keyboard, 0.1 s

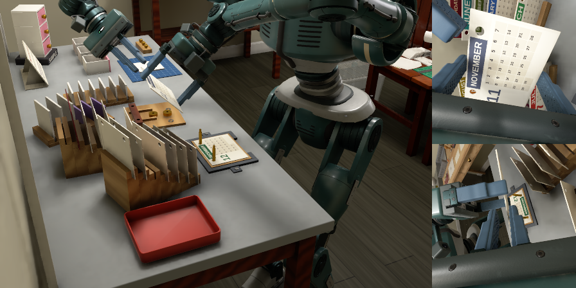R -182 417 1082, 71 59 -38, -69 68 -22, 16. L -122 466 1052, -68 71 -20, 68 71 20, 99. Base. Camera 1464, 0 51 86, 100 0 0

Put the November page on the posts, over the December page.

R> d1 r4 s4 k2 q1 j3 L> d7 f3 w3 l1 x6
